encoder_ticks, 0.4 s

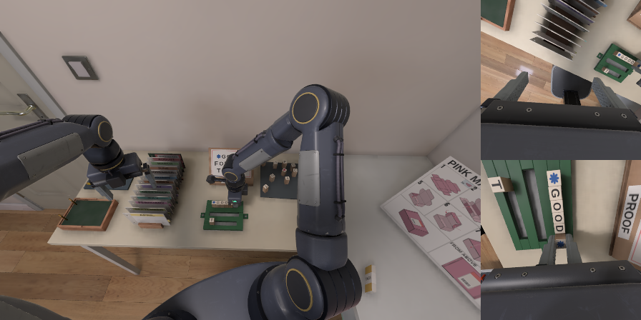R joints 2 48 11 111 -53 36 -15, 422 -141 53, 0 0 -100, 93 -36 0, 16. L joints -23 22 -11 98 -17 66 20, 445 166 276, 0 0 -100, 0 -100 0, 110. Torso joints 526. Base. Camera 46 -26 776, 61 -22 -76, -34 -94 0
2074,2589,2177,3315,1442,2462,1873,16,1789,2296,1922,3167,1854,2795,2278,110,526,0,0,2048

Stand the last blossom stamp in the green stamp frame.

2071,2597,2173,3312,1438,2456,1878,0,1789,2296,1922,3167,1854,2795,2278,110,526,0,0,2048
